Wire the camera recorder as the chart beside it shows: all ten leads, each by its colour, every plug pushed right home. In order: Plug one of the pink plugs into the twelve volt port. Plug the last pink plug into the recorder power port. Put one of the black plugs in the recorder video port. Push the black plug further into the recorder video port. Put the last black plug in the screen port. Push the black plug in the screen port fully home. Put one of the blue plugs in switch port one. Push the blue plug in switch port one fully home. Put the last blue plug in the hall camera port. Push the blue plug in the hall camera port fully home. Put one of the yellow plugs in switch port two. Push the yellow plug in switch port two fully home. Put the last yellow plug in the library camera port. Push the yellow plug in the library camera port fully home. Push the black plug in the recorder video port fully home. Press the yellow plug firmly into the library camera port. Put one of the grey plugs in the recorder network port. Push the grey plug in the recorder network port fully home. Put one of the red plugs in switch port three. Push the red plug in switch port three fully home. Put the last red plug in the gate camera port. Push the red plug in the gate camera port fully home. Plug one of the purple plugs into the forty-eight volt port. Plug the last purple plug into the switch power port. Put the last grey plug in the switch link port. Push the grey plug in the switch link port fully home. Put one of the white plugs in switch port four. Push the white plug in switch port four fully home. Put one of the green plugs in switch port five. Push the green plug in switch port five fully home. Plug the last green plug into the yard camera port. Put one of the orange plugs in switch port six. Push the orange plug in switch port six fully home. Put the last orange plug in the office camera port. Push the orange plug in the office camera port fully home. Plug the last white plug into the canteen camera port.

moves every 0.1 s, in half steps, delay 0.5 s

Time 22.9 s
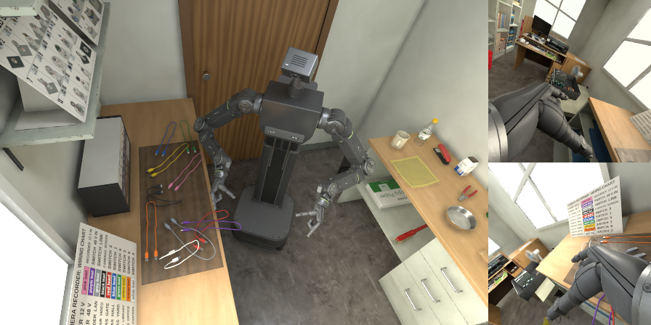C550 R498771420556537426418511444061t513489603i513589604m505536563r491533556l482532550e466764534 L585771395414537465459489590061t513511603i513412604m505463562r492466556l482468550e672764478

R477508525503512503500t500511501i500489501
R456518549505522507500t500512501i500487501
R437526570508530510500t500512500i500487500
R421532588511538512500t500512500i500487500e517486585
R410536597513544512500t500512500i500487500e522484589
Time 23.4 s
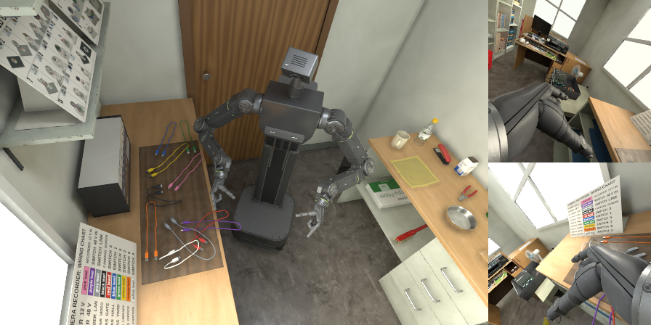C550 R498771419556537426418511444061t513489603i513589604m505536563r491533556l482532550e466764534 L585771395414537465459489590061t513511603i513412604m505463562r492466556l482468550e672764478

R406538601515548513500t500512500i500488500e526482588
R403538601516548512500t500510500i500490500
R402538603518550510500t500508500i500495500
R402538603519550509500t500501499i500496499e536484570
R402540603517550508500t501514496i502484495m500500498r500501498l501501498e536484562
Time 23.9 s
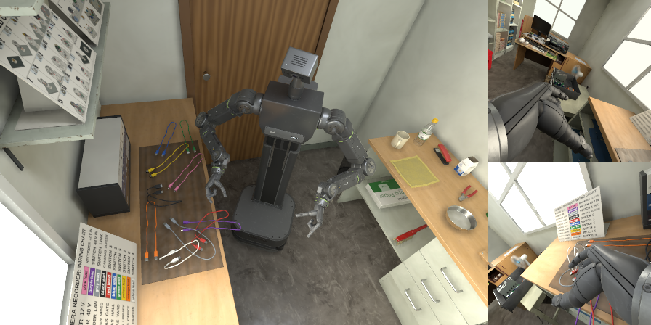C550 R489775429543542421411510456035t513506605i513570605m505536563r491533556l482532550e467763545 L585771395414537465459489590061t513511603i513412604m505463562r492466556l482468550e672764478

R402540603519550506500t500502500i500499500m500501500r500501500l501500500e533486554
R402540603520550505500t501510498i501493498m500500499r500500499l501500499e531488547
R401540602520550505500t499496502i498508503m500500501r500500501l500500501e528490538
R401540602520550502500e524492530
R402540600520548502500e521496522
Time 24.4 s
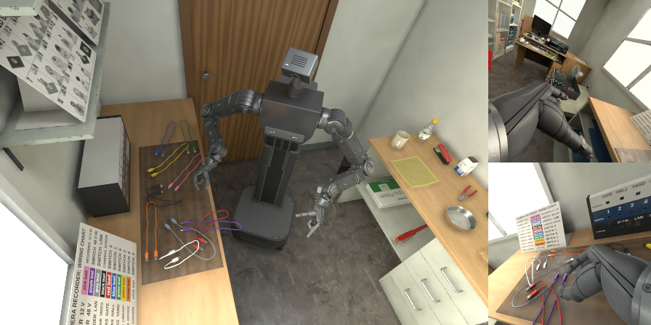C550 R467784450511555417401506491014t513520604i513556605m505536563r491533555l482532550e474758564 L585771395414537465459489590061t513511603i513412604m505463562r492466556l482468550e672764477

R411546592520544499500i500502500e518500516
R422550581517538499500e515506508
R444558560513530498500e513514498
R462562539507520498500e514520491
R481556521e512520489
